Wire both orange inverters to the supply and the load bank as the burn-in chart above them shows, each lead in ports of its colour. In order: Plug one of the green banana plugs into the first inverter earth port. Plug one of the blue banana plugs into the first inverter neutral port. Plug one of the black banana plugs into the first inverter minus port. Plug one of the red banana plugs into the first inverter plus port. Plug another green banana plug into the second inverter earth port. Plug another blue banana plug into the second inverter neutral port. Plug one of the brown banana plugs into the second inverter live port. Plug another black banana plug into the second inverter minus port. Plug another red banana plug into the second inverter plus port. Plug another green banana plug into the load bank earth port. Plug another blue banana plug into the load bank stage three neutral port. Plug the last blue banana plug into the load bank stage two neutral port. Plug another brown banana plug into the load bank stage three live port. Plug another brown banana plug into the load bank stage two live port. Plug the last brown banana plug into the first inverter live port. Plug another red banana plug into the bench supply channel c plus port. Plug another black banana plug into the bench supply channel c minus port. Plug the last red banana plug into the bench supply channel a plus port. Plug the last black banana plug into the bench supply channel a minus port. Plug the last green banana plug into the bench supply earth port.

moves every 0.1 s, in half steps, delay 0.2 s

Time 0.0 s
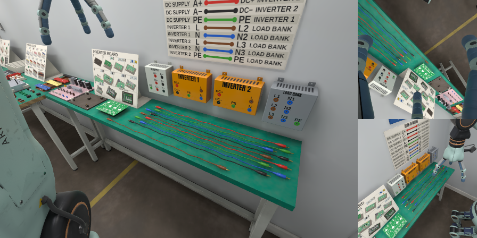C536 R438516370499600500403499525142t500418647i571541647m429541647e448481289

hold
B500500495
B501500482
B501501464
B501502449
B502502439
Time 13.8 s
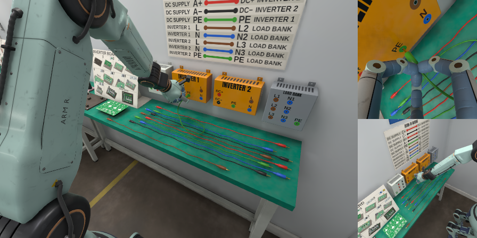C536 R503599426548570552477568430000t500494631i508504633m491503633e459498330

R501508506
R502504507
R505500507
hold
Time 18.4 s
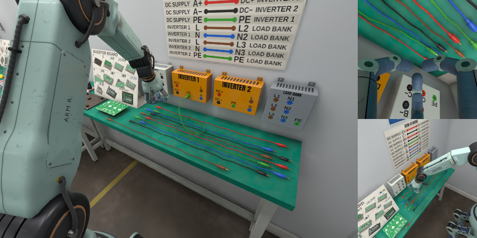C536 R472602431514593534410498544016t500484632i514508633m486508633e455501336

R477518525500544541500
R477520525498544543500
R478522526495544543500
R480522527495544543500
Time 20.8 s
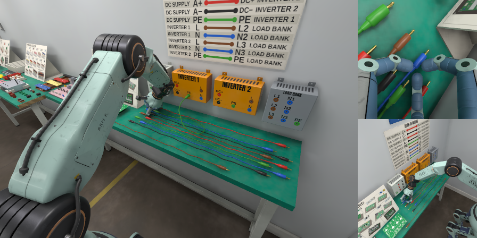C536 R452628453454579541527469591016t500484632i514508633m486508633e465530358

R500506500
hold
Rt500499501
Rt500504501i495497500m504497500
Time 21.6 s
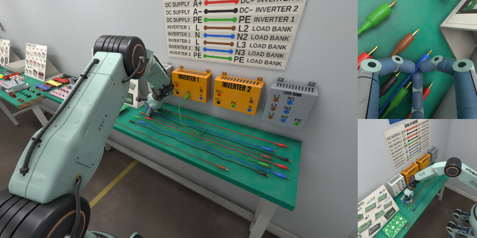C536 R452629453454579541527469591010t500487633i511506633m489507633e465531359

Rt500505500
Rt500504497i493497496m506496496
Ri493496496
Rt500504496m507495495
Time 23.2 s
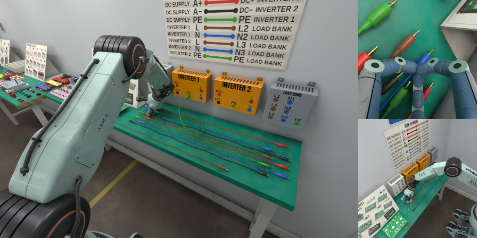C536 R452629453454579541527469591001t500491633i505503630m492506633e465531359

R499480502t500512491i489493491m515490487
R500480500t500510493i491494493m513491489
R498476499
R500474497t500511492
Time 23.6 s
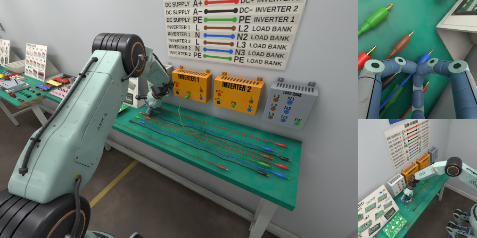C536 R452626453454579541528469591001t500491633i505503630m492506633e464530358

R501482498
R500494500
hold
hold
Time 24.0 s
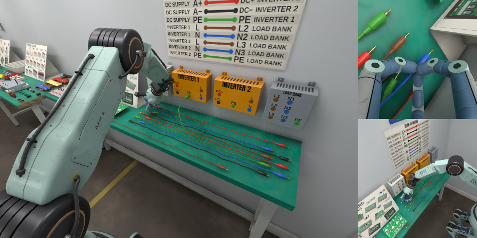C536 R452622453454579541527469591001t500491633i505503630m492506634e464527356

hold
hold
hold
hold
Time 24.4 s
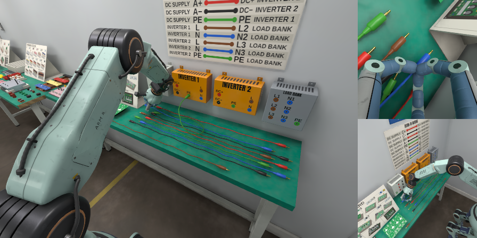C536 R452622453454579541527469591001t500491633i505503630m492506634e464527356

hold
hold
R502476494
R506452487500504497500
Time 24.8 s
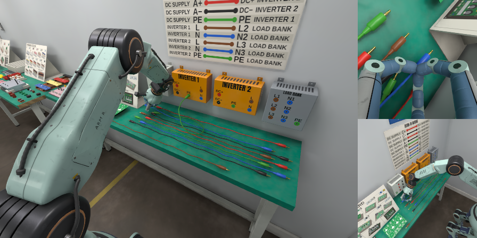C536 R452622453454579541527469591001t500491633i505503630m492506634e464527356

R517440473491520490500
R530438460480536483500
R544444456478546479500t500512491i489493491m515490487
R553454455481548479500t500513490i487492489m517489485
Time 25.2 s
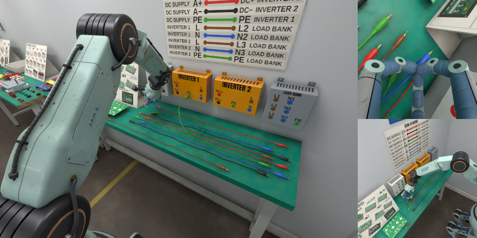C536 R455612449462583541535472589001t500491633i505503630m492506634e463519352

R558460452487550481500t500514489i486491488m518488483
R562464450491550482500
R569466448496552483500
R573470449500554484500
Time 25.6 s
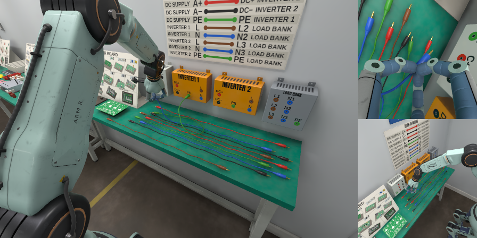C536 R468603438489591540562475574000t500491633i505503630m492506634e459506340

R576474449504554485500
R579476449509554486500
R581480453513552487500
R583484457518552491500
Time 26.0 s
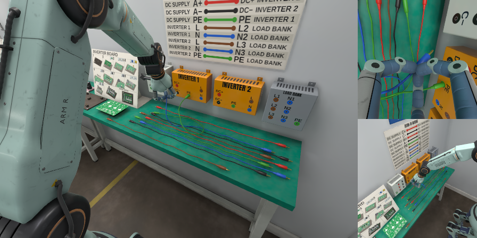C536 R484596427515590541583467544000t500491634i505503630m492506634e458497330

R583490460521550494500
R582498467524548496500
R573510480524542499500
R559520495522534502500
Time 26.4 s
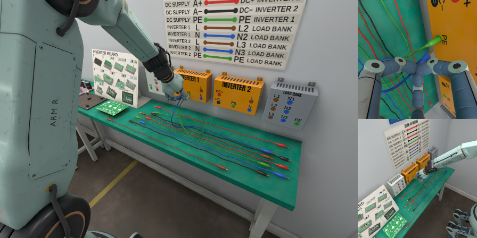C536 R503593417535583543591459505000t500491634i505503630m492506634e459493323

R540524508512520502500
R527524512
R512514510t500511492i490494492m514490488
R503504503m514491488
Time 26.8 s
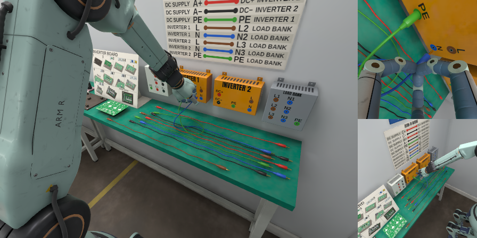C536 R515597417544578545590461481000t500491634i505503630m492506634e462495325

hold
hold
hold
hold
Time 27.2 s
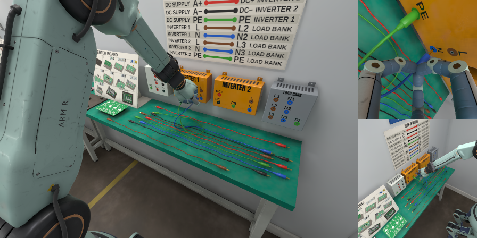C536 R515598417544578545590460481000t500491634i505503630m492506634e463497326

hold
hold
hold
R505504504497502500500
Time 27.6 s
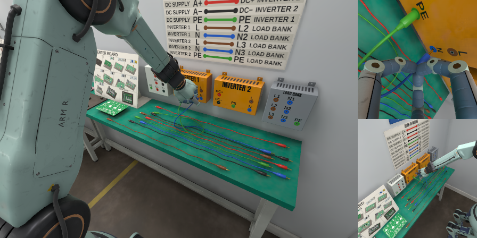C536 R515598417544578545590460481000t500491634i505503630m492506634e463496326

R511506506496502502500
R509508505
R507508501
R507506501
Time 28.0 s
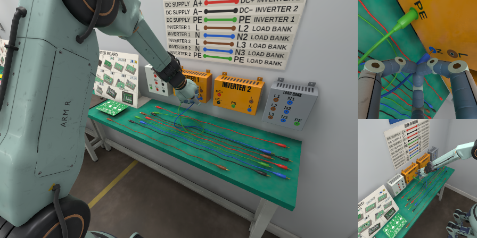C536 R517599418544579543590461481000t500491634i505503630m492506634e463497327

R509506502
R506504505
R505500507
R502498507
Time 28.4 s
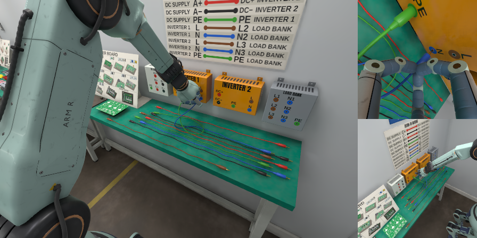C536 R518601419544579543590461481000t500491634i504503630m492506634e464498329

Rt500512491i489493491m515490486
Rt500514489i487492489m517489484
R503500503t500515488i486491487m519488482
hold
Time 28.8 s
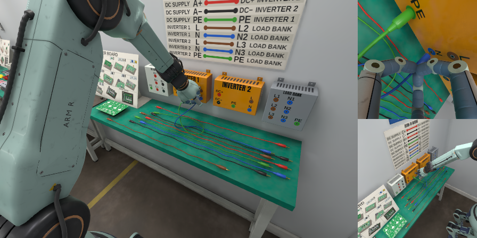C536 R518601419544579543590461481000t500491634i504503630m492506634e465499329

R505500507
R508500512
R510502513
R510500513
R510500516
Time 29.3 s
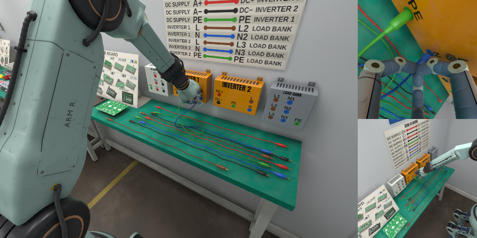C536 R519601420544579543590461481000t500491633i504503630m492506634e465499330

R512500517
R510502513
R511500515i486492488
hold
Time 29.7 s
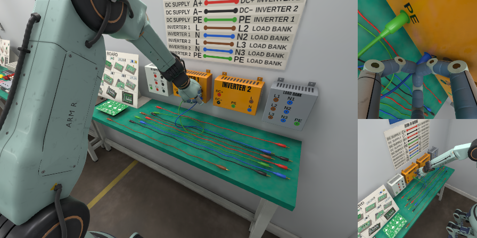C536 R520601421543579543590461481000t500491633i504503630m492506634e465500331

hold
R505502507t500515489i487492489m519489483
R500502500t500511492i492495493m514492488
R498502499t500501496i502501499m503498495
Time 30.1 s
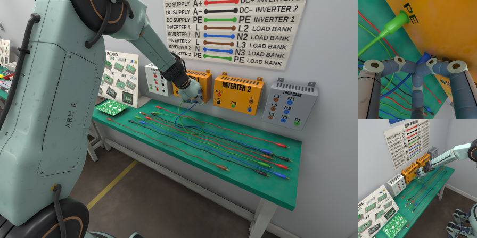C536 R520600421543579543590461481000t500490633i504502630m491505634e466500331

R498500499t500495499i509505503m496502499
R497496495t500493499i510506503m494503499
R493490486t500494501m493503500
R491478477497498497500m496502500
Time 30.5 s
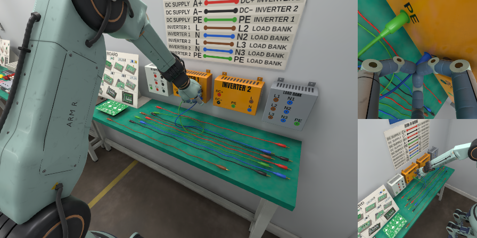C536 R520601421544579543590461481006t500488632i508504631m491506632e465500330

R493468468495492493500i501501500m499500500
R502472460484478484500
R513484456471466476500t500501500
R522494458463460472500t500501500
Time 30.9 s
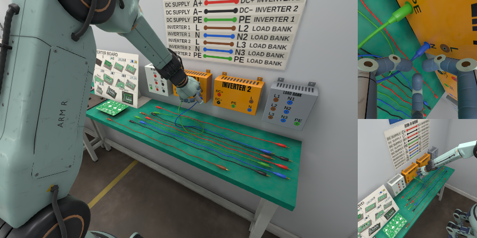C536 R518596417544579543589458484017t500483633i514508633m486508632e463496325

R529502459461460472500
R536506460458460475500
R540508458457460477500
R546510457457460477500
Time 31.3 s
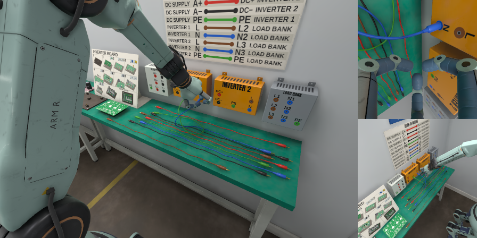C536 R523594406549580535577441527016t500484633i514508632m486508632e462493321

R549512457457460480500
R553516455453460482500
R553516455454460483500
R554516457453460484500
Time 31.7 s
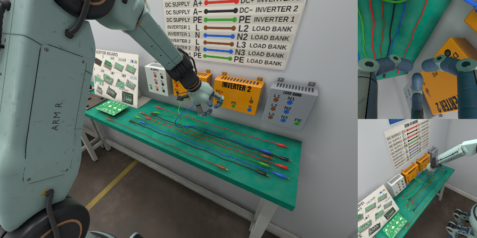C536 R534597396553582523553447567016t500484633i514508632m486508632e465494321

R557518456452460486500
R560520456451460490500
R560518456452462492500
R559520458453462494500
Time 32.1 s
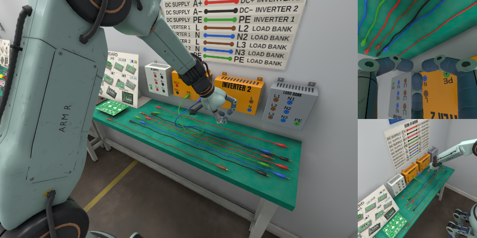C536 R544600387556582512527468591016t500484633i514508632m486508632e470497323

R560520459451460496500
R562520460450460497500
R560522459450458500500
R558522462453460503500
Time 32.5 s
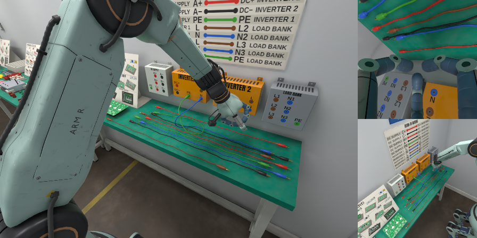C536 R559605376557582497493508599016t500484633i514508632m486508632e477501325

R558522462452460504500
R554522467454458506500
R550524468454458508500
R548526470454460511500
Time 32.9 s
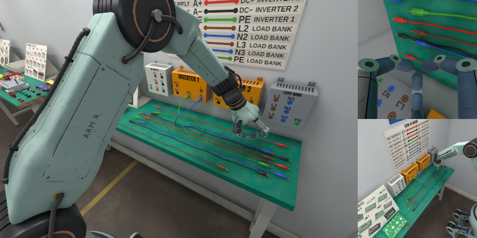C536 R572610367557581485463541583016t500484633i514508632m486508632e485508328

R546528473454458511500
R538530477460462511500
R530532483468470510500
R522532489481484507500
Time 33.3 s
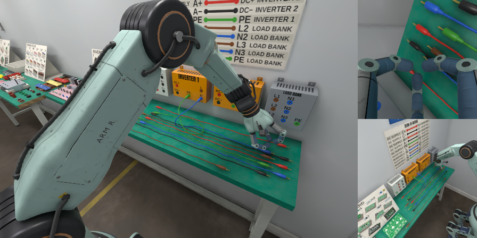C536 R582616360556579475437560550016t500484633i514508632m486508632e492515330

R514528493
R507518495
R501506498500502500500
hold
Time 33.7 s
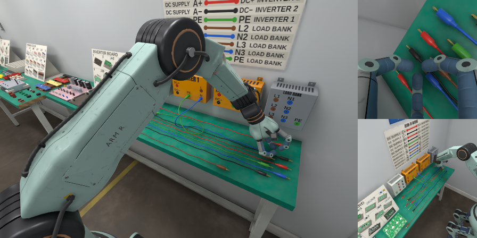C536 R586622358555579472430562536016t500484633i514508632m486508632e497522332

hold
R507506498501504498500
R513512497501508498500
R515516497500510500500
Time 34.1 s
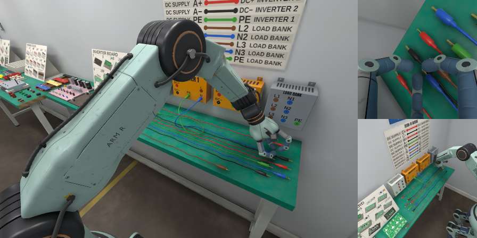C536 R586623357554579471430562537016t500484633i514508632m486508632e497523332

R515516497500510500500
R514518496
R508520496
R504518498
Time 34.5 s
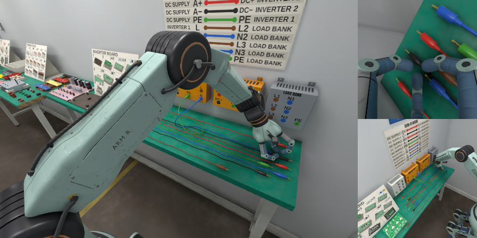C536 R590626357552579468433562542016t500484633i514508632m486508632e500527333

R501514498
R500510500
R500506500
hold
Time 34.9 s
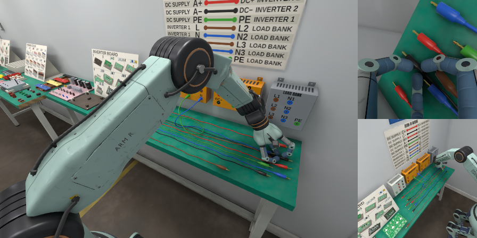C536 R590629356552579468433562542015t500484633i514507632m486508632e502530334

Ri500502502m500501501
Ri500503502
hold
Rm500502501
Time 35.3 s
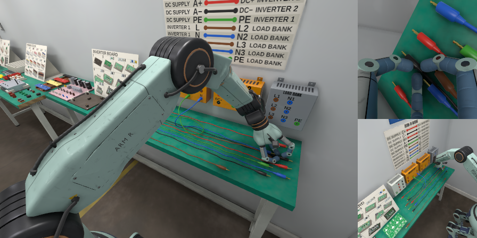C536 R590629356552579468433562542015t500484633i514506632m486507632e502530334

R501506498i501504502
R501508498t500505500i496499501m505498500
hold
Rt500505500i495499500
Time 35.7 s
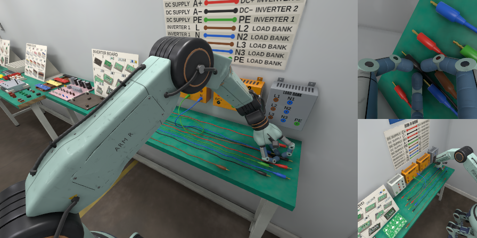C536 R590629356552579468433562542015t500484633i513507632m486507633e502530334

Rt500505500i495499500m505498500
R500506500t500499500i495499500m501501500
Rt500502499i497499498m504498498
Rt500504497i494497495m506497495
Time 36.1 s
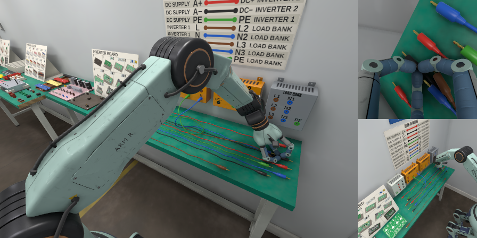C536 R591629356553579468433562542006t500489633i509505633m490505633e502530334

Rt500506497i494498495m507497495
Ri493497495m508497495
Ri492497494m508496494
Rt500505498i491496494m509496494
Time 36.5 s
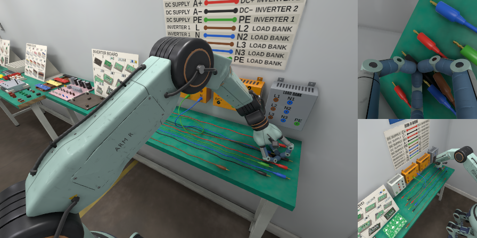C536 R590630356553579468433562542005t500490631i509504633m490505633e502530334

Ri491497494m509496494
Rt500504498i490496493m510496493
Rt500504498i489496492
Rt500505498m511495492
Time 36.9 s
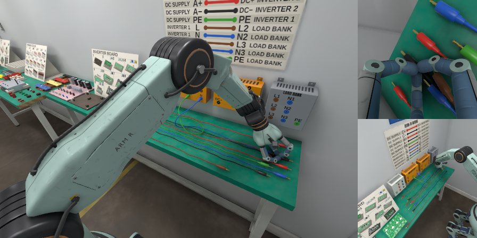C536 R590630356553579468433562542002t500493630i509503633m491504633e502530334

Rt500505497i488495491m512495491
Rt500506497i487495490
Ri486494489m513494489
R501500498t500507496m514494489
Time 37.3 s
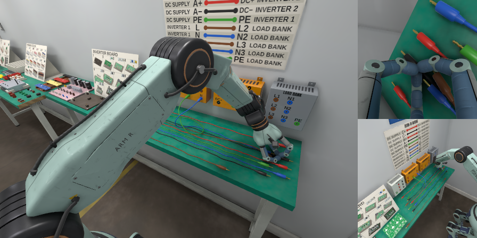C536 R590630356552579468433562542001t500493630i509503633m491503633e502530334

R501492498i485493488
R500484500t500508495i484493487m515493487
R500480500i483492486m516492487
R500478500
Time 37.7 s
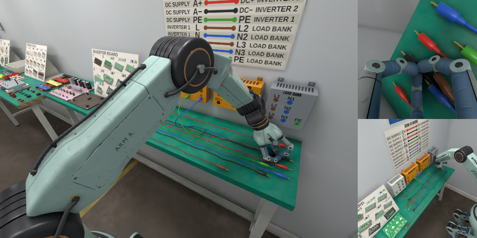C536 R591629356552579468433562542001t500494630i509503633m491504633e502530334

R500472500t500509494i482491485m517491485
R500476500i481491484m518491484
Rt500510493i481491483
Rm519491484
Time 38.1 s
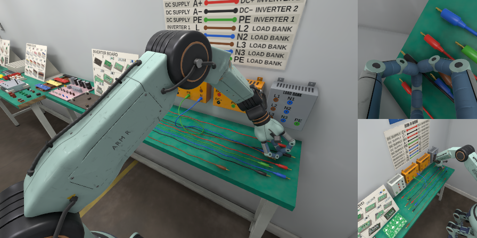C536 R590624356552579468433562542001t500494630i509503633m491504633e500527333

hold
hold
hold
hold
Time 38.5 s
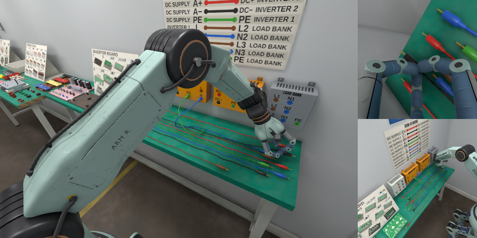C536 R590623356552579468433562542000t500494630i509503633m491504633e500526332

hold
hold
hold
R494478501501500498500
R483454504503496497500
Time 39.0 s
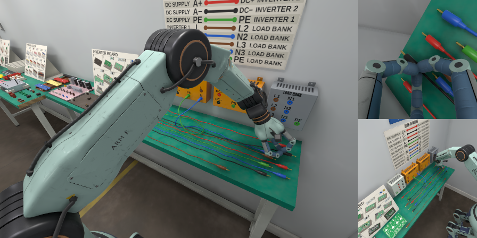C536 R590623356552579468433562542000t500494630i509503633m492504633e500526332

R459438518502484501500
R435434532499470504500m519490483
R419444544497464503500
R415458549497464503500
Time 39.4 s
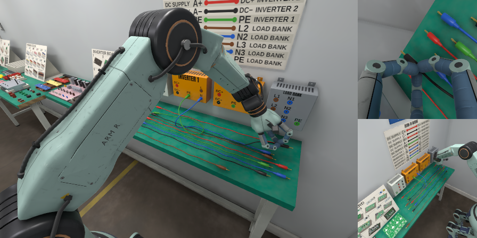C536 R584612359555579473430561536000t500494630i509503633m492504633e495519330

R413466555498462506500
R411470556498462506500
R409476557499464504500
R410480558499464504500
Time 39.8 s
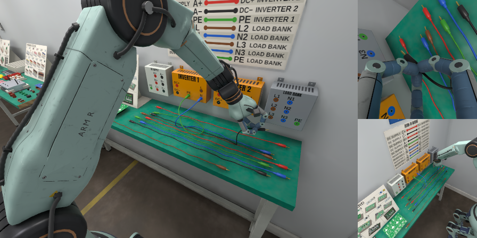C536 R565603371559580488421560514000t500494630i509503633m492504633e482505327

R409480559499462504500
R413484558501462506500
R412486559502462504500
R412486559502464501500
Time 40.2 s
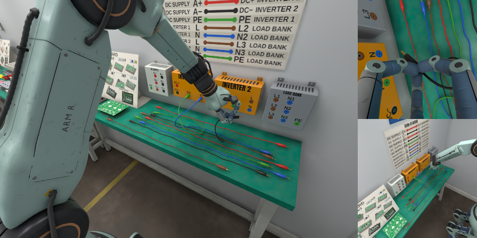C536 R545599384558581504419558490000t500494630i509503633m492504633e471498324

R410488561502464501500
R411490564503462503500
R413492561502462501500
R415492562503462500500
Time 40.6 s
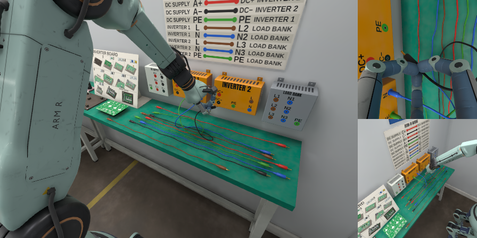C536 R528596397555581519424558471000t500494630i509503633m492504633e463494322

R412494565504462501500
R414496566504462501500
R418498567504462498500
R421502570504462498500
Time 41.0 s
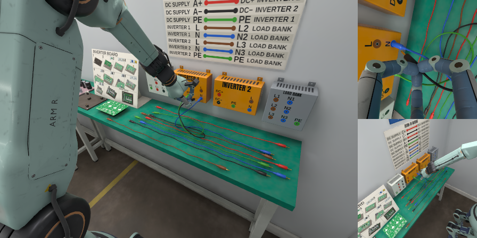C536 R507594413546581537437559450000t500494630i509504634m492504633e459493322

R437508567504466498500
R456516559503472497500
R479518545501482498500
R496518530
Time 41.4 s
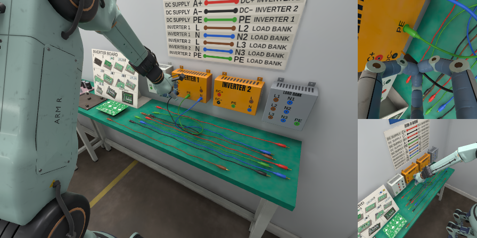C536 R491595428537579549453561436000t500494630i509504634m492504633e456495327

R501512514
R502504504
hold
hold
